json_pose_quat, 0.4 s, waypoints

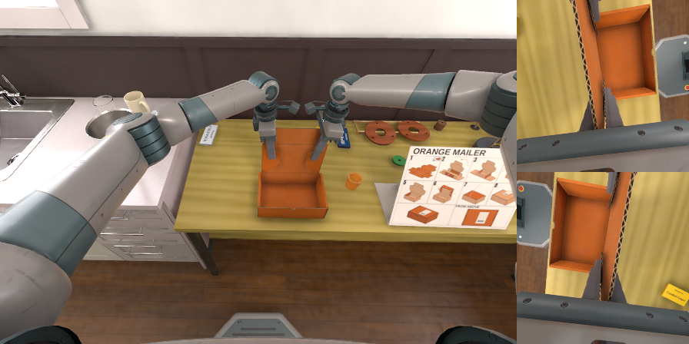R 677 -200 982, -3 15 -99, 100 -1 -3, 9. L 681 -49 984, -4 -14 -99, -100 3 3, 8. Base. Head 0 52. Camera 127 -1 1587, 62 0 -79, 0 -100 0
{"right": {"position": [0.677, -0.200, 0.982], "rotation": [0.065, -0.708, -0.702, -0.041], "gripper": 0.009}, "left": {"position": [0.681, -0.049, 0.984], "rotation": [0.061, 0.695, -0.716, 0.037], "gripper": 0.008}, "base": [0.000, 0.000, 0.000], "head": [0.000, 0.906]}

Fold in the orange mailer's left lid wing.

{"right": {"position": [0.655, -0.201, 0.984], "rotation": [0.067, -0.710, -0.700, -0.030], "gripper": 0.078}, "left": {"position": [0.681, -0.048, 0.972], "rotation": [0.060, 0.697, -0.713, 0.036], "gripper": 0.000}}
